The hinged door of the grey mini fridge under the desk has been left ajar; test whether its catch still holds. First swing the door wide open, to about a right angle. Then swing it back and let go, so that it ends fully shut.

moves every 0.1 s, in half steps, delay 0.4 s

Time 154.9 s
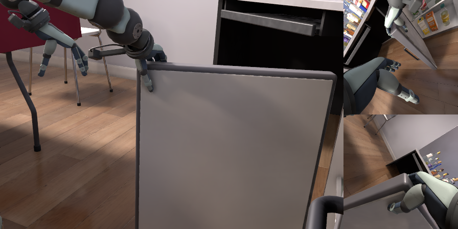C520 R491554458524594525522469593051t509504604i518569605m503567605r490571602e427490382 L436552458498600499407498462081t513510603i518411604m503411605r489410602e364478486

R516506557511512505500
R511506539509508505500
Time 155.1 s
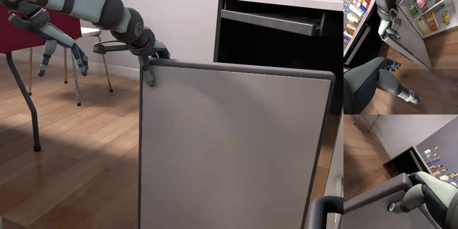C520 R493554470522594527531467589053t509503604i518569605m503567605r490571602e430496386 L436552458498600499407498462081t513510603i518411604m503411605r489410602e364478486

R506506521
hold
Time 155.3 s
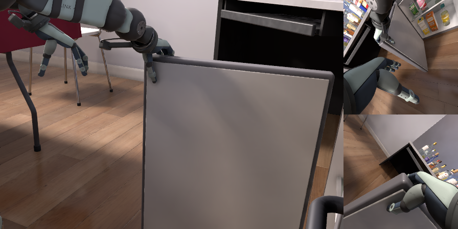C520 R495554480521593528538465586054t509502604i518570605m503567605r490571602e431503392 L436552458498600499407498462081t513510603i518411604m503411605r489410602e364478486

hold
R498506499t507514500i499495500r500499500
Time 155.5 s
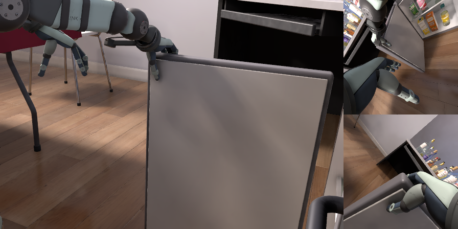C520 R497554486521593529543464583054t509502604i518570605m503567605r490571602e432511396 L436552458498600499407498462081t513510603i518411604m503411605r489410602e364478486

R493504487501496503500t504507501i499497500
R486502472496494505500t500499500i501500500r500501500
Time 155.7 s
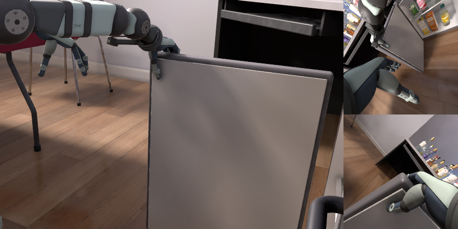C520 R497554489520593530544464582055t509502604i518571605m503567605r490571602e433515398 L436552458498600499407498462081t513510603i518411604m503411605r489410602e364478486

R477498453492490506500i500501500m500501500
R470494434485488508500t500499500r500502500
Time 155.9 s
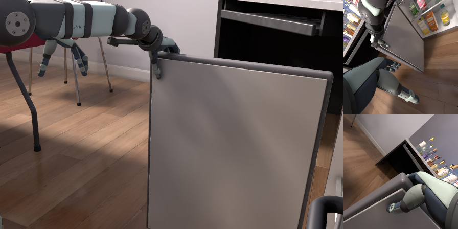C520 R498554489520593530544464582055t509502604i518571605m503567605r490571602e433515398 L436552458498600499407498462081t513510603i518411604m503411605r489410602e364478486

R466490414480488511500t500499500i500501500m500502500r500502500
R466486401478490510500t500498500i500502500m500503500r500502500
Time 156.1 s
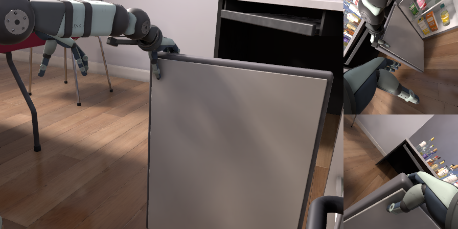C520 R497554488519594530544465583055t509502604i517571605m503567605r490570602e433514397 L436552458498600498407498462081t513510603i518411604m503411605r489410602e364478486

R468486394481494509500t500495500i500506500m500506500r500506500
R473488393482498509500t502492500i500511501m500514500r500510500
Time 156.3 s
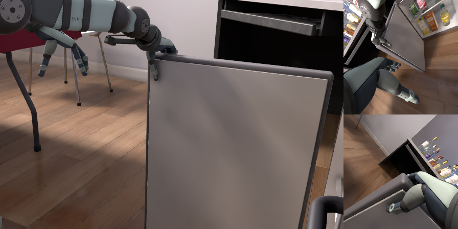C520 R495554484517595527542469585056t509501604i518572605m503567605r490571602e432508394 L436552458498600498407498462081t513510603i518411604m503411605r489410602e364478486

R478490390485502508500t503491499i500512500m500516500r500512500
R484492390487508508500m500515500r500512500
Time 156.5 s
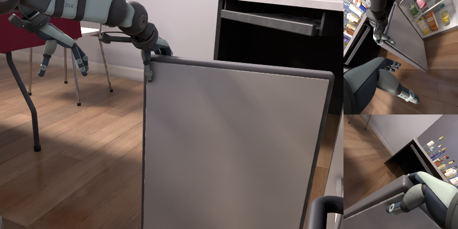C520 R491554475512597521539476589057t509500604i518572605m503568605r490572602e431500390 L436552458498600498407498462081t513510603i518411604m503411605r489410602e364478486

R489494388491514508500t502497499i500506498r500508500
R495496387494518505500i500504499
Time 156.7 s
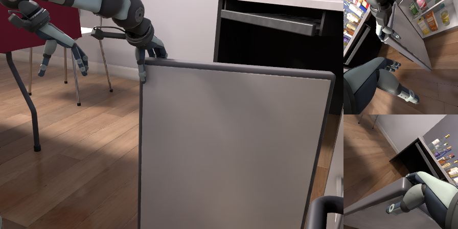C520 R488552464509599514537484591062t509498604i518574605m503571605r489574602e428492384 L436552458498600498407498462081t513510603i518411604m503411605r489410602e364478486

R502498387497520503500
R508500387501524504500
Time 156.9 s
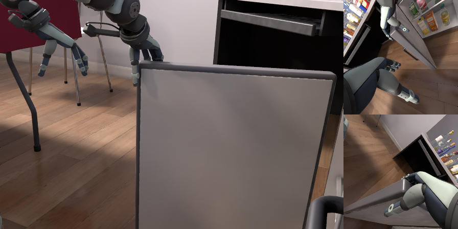C520 R485551452506599508538490592078t510492604i518584606m503581606r489583602e425486378 L436552458498600498407498462081t513510603i518411604m503411605r489410602e364478486

R516500388503528503500
R526500391506530500500r500499500
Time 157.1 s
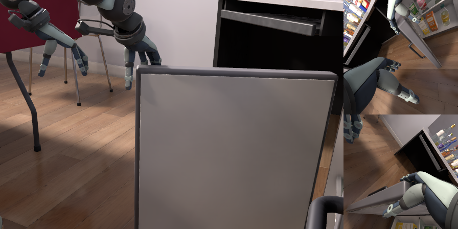C520 R484551441504600505543494590081t512490603i518587605m503589606r489589602e422480372 L436552458498600498407498462081t513510603i518411604m503411605r489410602e364478486

R532500397507530498500
R539502403507530498500
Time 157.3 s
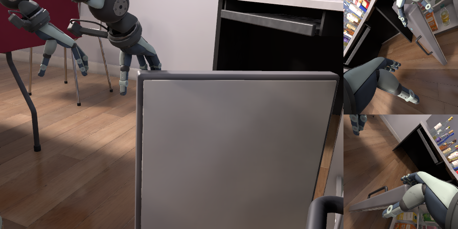C520 R484551429503600504549495587081t512489603i518590604m503589605r489591602e419476366 L436552458498600498407498462081t513510603i518411604m503411605r489410602e364478486

R544504411508530496500
R548502419508528494500
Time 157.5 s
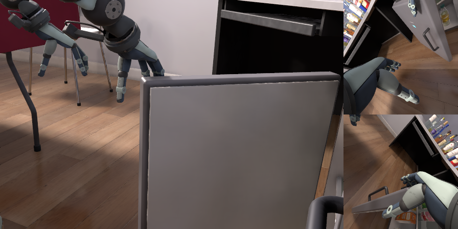C520 R486551417502600505558495582081t512489603i518590604m503590605r490591602e417474360 L436552458498600498407498462081t513510603i518411604m503411605r489410602e364478486

R552502426507526492500
R555504431505526489500
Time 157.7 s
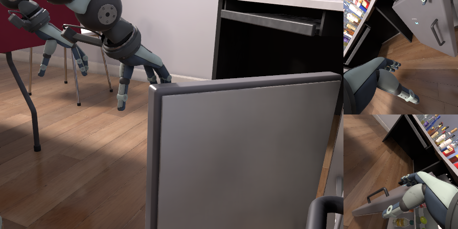C520 R489551406503600507566492574081t512489603i518590604m503590605r490590602e416473354 L436552458498600499407498462081t513510603i518411604m503411605r489410602e364478486

R556504440505524489500
R557504446505522489500
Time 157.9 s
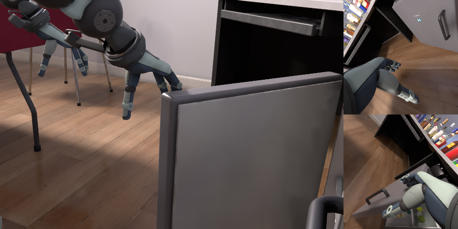C520 R494552397505599510574489567081t512489603i518590604m503590605r490590602e417473350 L436552458498600499407498462081t513510603i518411604m503411605r489410602e364478486

R557504453504522489500
R555504458502520488500
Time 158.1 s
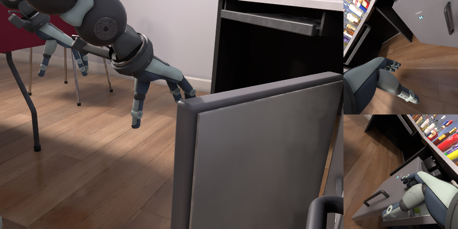C520 R499552389509599512580486559081t512489603i518589604m503590605r490590602e418474347 L436552458498600499407498462081t513510603i518411604m503411605r489410602e364478486

R552504466500518487500
R549504469500518487500
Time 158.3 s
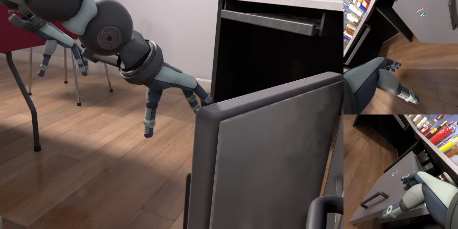C520 R506552382514598513584481551081t512489603i518589604m503590605r490590602e420475344 L436552458498600499407498462081t513510603i518411604m503411605r489410602e364478486

R547502477500516487500
R544502480499514489500
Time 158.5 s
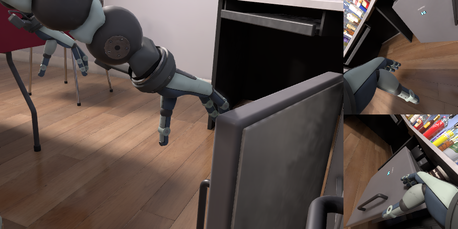C520 R512553377519597513587477544081t512489603i518589604m503590605r490590602e423476343 L437552458498600499407498462081t513510603i518411604m503411605r489410602e364478486

R538502485499512489500
R536502486499512489500
